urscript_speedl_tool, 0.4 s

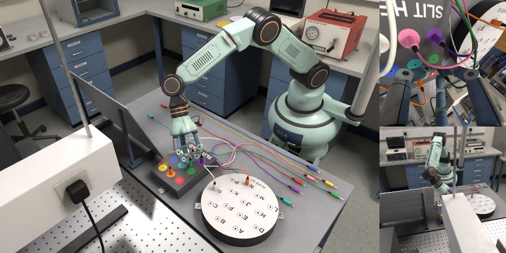R -27 671 650, 18 80 -57, 26 -60 -75, 14, tips 0 -23 147, 11 0 143, -11 0 143. Base. Camera 766, -3 63 78, 100 4 0

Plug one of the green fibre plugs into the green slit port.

speedl(in_tool([0.001, -0.005, 0.003, -0.01, 0.00, 0.00]), a=5)
rq_move(255)
set_thumb([0.000, 0.000, 0.000])
set_index([0.000, 0.000, 0.000])
set_middle([0.000, 0.000, 0.000])
set_base([0.000, 0.000, 0.000])
